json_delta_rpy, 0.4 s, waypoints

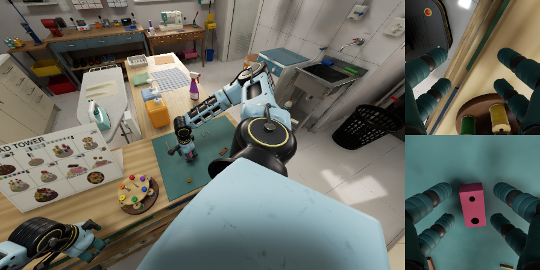R 348 -344 68, 0 1 -100, 97 -25 0, 40, tips 19 -28 131, 19 28 131, -19 28 131, -19 -28 131. L 424 107 77, -1 0 -100, 99 -14 -1, 48, tips 19 32 131, 19 -32 131, -19 -32 131, -19 32 131. Base. Head -60 50. Camera 92 -68 684, 32 -55 -77, -86 -51 0

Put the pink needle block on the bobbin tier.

{"right": {"position": {"x": -4.7, "y": -23.6, "z": -6.0}, "rotation": {"roll": -0.4, "pitch": -0.1, "yaw": 5.4}, "grip": 0.36, "thumb": {"thumb_x": 0.0, "thumb_y": -0.1, "thumb_z": 0.0}, "index": {"index_x": 0.0, "index_y": 0.6, "index_z": -0.1}, "middle": {"middle_x": 0.0, "middle_y": -0.6, "middle_z": 0.1}, "ring": {"ring_x": 0.0, "ring_y": -0.4, "ring_z": 0.1}}, "left": {"position": {"x": 0.2, "y": 0.8, "z": -0.1}, "thumb": {"thumb_x": 0.0, "thumb_y": 0.2, "thumb_z": 0.0}, "index": {"index_x": 0.0, "index_y": -0.1, "index_z": 0.3}, "middle": {"middle_x": 0.0, "middle_y": -0.1, "middle_z": 0.4}, "ring": {"ring_x": 0.0, "ring_y": 0.6, "ring_z": 0.0}}, "base": {"forward": 0.1, "left": -0.2, "turn_left": 0.0}, "head": {"pan": 0.1, "tilt": 0.0}}
